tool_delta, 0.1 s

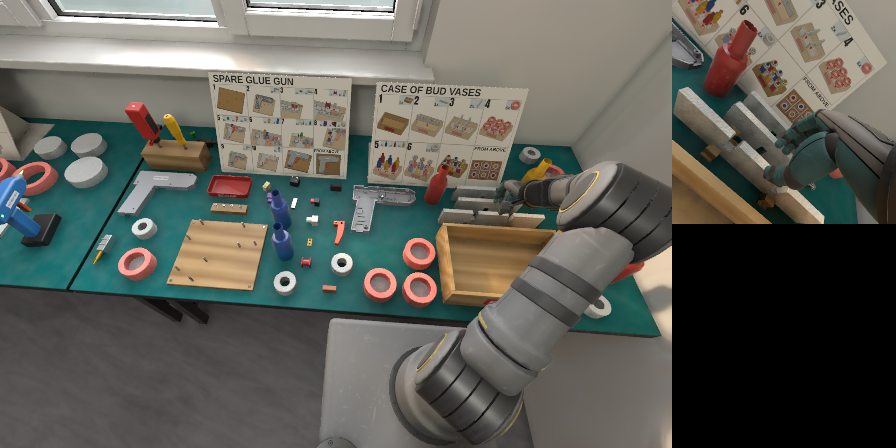R 443 664 484, 0 100 0, 7 0 100, 26, tips 12 20 104, 18 58 106, 3 59 105. Base. Head 4 57. Camera 771, 0 84 54, 100 0 0

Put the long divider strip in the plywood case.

R497503504499500500499t500500500i500500500m500500500 B500500500
